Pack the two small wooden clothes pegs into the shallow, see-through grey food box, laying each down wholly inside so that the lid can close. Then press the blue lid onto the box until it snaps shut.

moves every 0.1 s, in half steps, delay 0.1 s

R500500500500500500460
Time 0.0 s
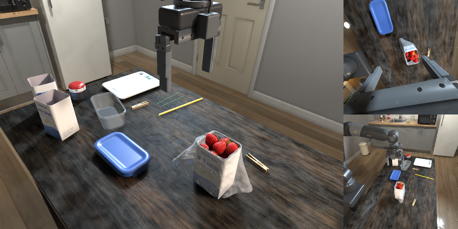C535 R507552348500600500571500571110e446486268

R512510502500502500460
R533526509500504500460
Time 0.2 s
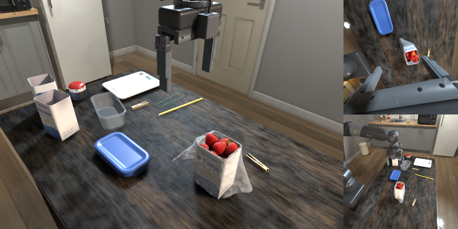C535 R508553348500600500571500571110e447486268

R552544515500506500500
R563556519500506500500
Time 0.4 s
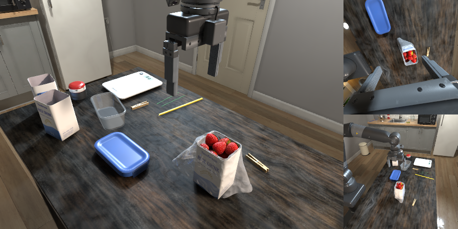C535 R513558349500600500572500569110e450488272

R569560522500508500500
R573562521500508500500
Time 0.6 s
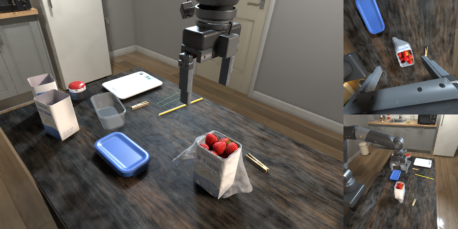C535 R521564352499600499574501567109e455490277

R575562522500508498460
R575564522500508498460
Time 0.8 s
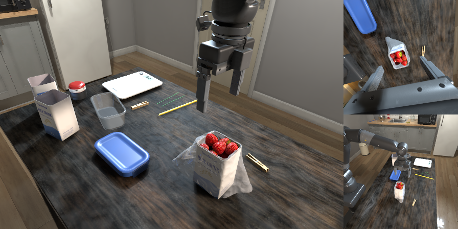C535 R529571354500600499576501565091e461494282

R573564521502508498460
R575564522502508500460
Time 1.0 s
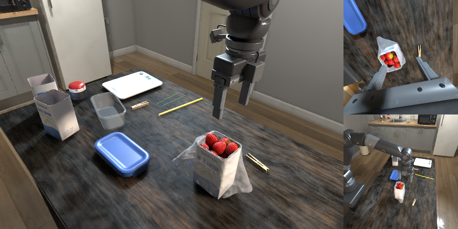C535 R537578356500600500578500562073e467498287

R573564523500508500468
R569568520500508498500
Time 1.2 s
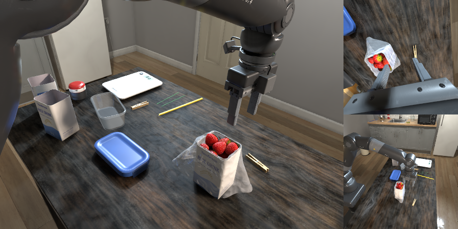C535 R545585359499600500580501560055e473504293

R560574516500508498500
R550584514500506500500
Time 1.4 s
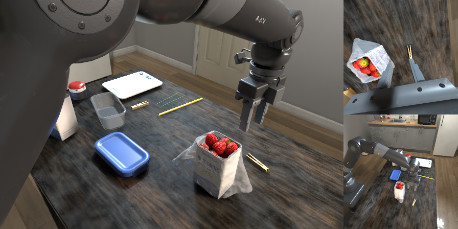C535 R552593361500600500582500557041e479509297

R536586512
R525584507502502498500
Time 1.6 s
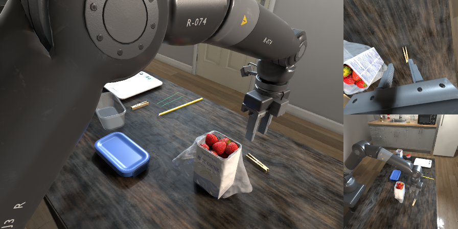C535 R556603362499600499583501556041e483515300

R511572504
R504558501
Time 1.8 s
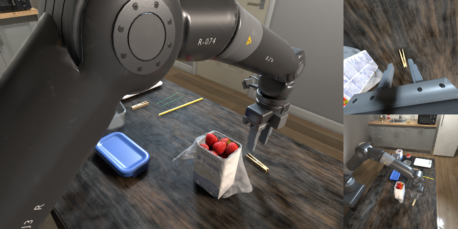C535 R558612362500600500583500556041e486518302

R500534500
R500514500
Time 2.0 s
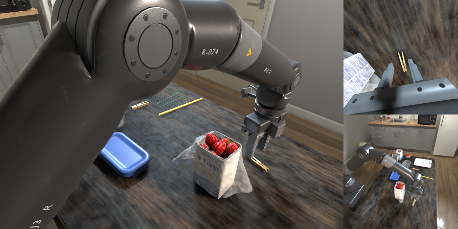C535 R558616362500600500583500556041e487519302

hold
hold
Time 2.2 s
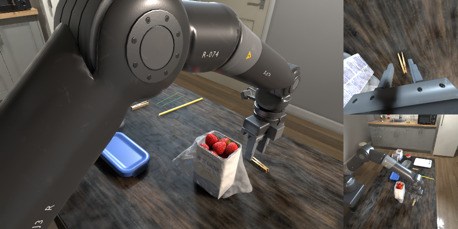C535 R558616362500600500583500556041e487519302

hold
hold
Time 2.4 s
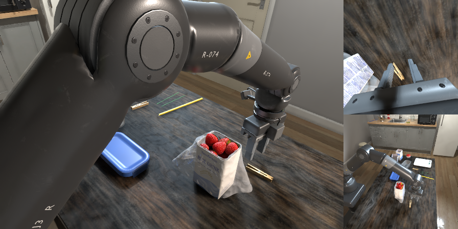C535 R558616362500600500583500556041e487519302

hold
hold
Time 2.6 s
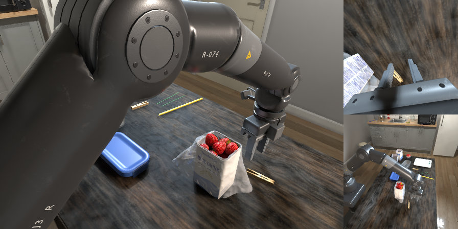C535 R558616362500600500583500556041e487519302

hold
R506498481500488500486
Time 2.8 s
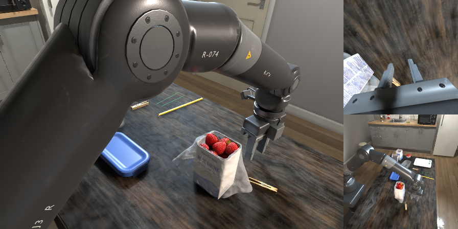C535 R558616362500600500583500556041e487519302

R510500461500474500500
R510500453500468500500
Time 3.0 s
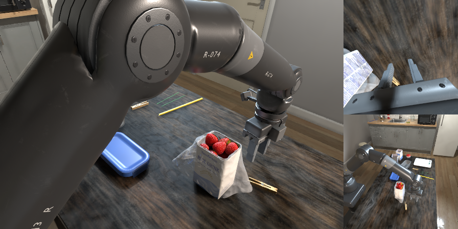C535 R559616358500600500577500564041e487517300

R504500452500466500500
R494500448500466500500
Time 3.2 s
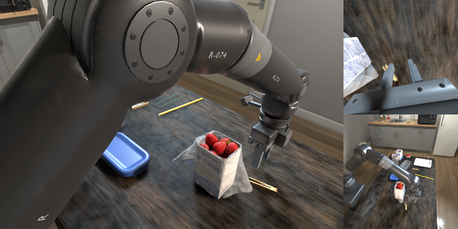C535 R560616353500600500568500573029e488515296

R486500448500468500500
R481502453498472500500
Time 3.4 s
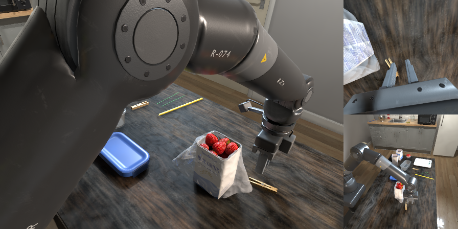C535 R558616347500600501559499581027e487512292

R479502463498478500500
R488500479500488500500
